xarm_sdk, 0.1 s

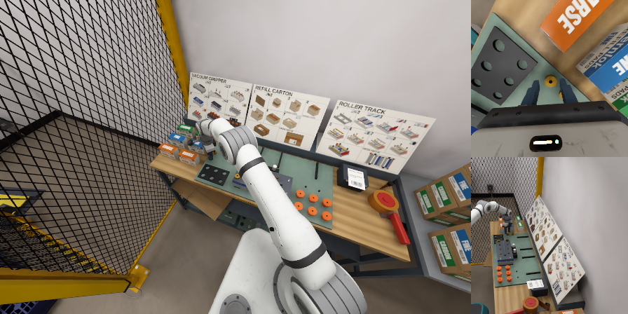R 451 595 831, -1 0 -100, 60 80 0, 41. Base. Camera -9 184 1574, 55 28 -79, 46 -89 0
arm.set_servo_cartesian([450.7, 594.7, 831.4, -179.9, -0.4, 143.5])
arm.set_gripper_position(318)
base.move(0.0, 0.0, 0.0)

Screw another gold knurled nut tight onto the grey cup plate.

arm.set_servo_cartesian([451.3, 594.5, 828.2, -180.0, -0.4, 143.3])
base.move(0.2, 0.0, 0.0)
